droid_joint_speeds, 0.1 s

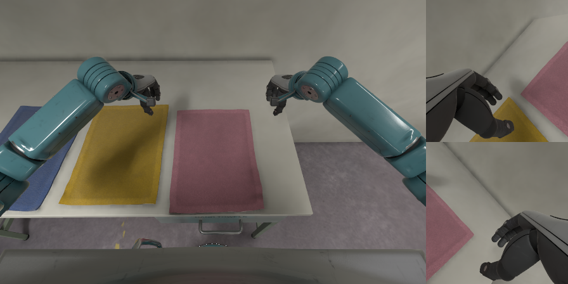R joints 45 36 -47 103 29 -73 40, 546 -188 971, 6 0 -100, 99 13 6, 43, tips 15 18 124, 21 75 125, 4 76 125. L joints 43 35 -43 104 27 -74 37, 546 187 972, 7 -1 -100, -99 14 -7, 42, tips 15 -18 125, 21 -75 126, 4 -75 125. Torso joints 383. Base. Head 0 57. Camera 114 0 1425, 54 0 -84, 0 -100 0

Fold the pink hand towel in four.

[-0.10, -0.05, 0.15, 0.03, -0.06, -0.04, -0.10, 0.55, 0.000, 0.000, 0.000, 0.000, 0.000, 0.000, 0.000, 0.000, 0.000, -0.08, -0.07, 0.12, 0.03, -0.07, -0.05, -0.08, 0.56, 0.000, 0.000, 0.000, 0.000, 0.000, 0.000, 0.000, 0.000, 0.000, -0.030, 0.000, 0.000, 0.00, 0.00, 0.00]
